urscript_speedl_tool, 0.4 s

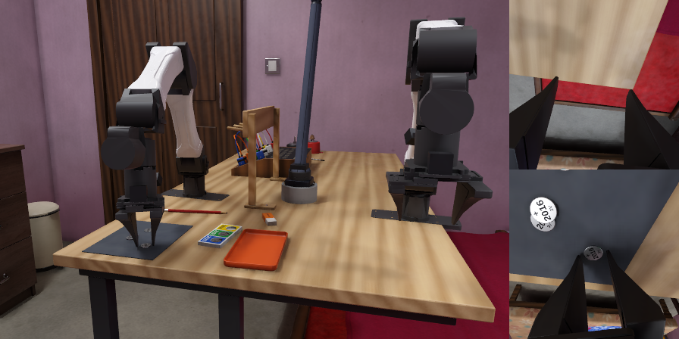R -214 289 711, 3 98 -17, 98 1 19, 28. L 270 193 580, 2 100 -1, 96 -2 -29, 75. Camera 304, 0 20 98, 100 0 0

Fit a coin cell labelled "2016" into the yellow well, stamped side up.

speedl(in_tool([0.000, 0.002, 0.001, -0.01, 0.00, 0.00]), a=5) # right
rq_move(174) # right
speedl(in_tool([0.000, 0.000, 0.000, 0.00, 0.00, 0.00]), a=5) # left
rq_move(0) # left
